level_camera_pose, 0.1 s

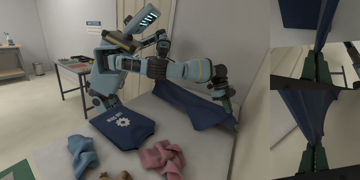R 497 351 541, 38 85 -37, 88 -21 42, 4. L 228 351 1100, -1 97 23, -90 9 -44, 5. Base. Camera 1353, 2 43 90, 100 -4 0
R624588385538585463588479542004 L557588525499597523410509456005 B500500500

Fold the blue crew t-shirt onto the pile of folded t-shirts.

R621581385538584461591475534000 L564581530502597525407511464006
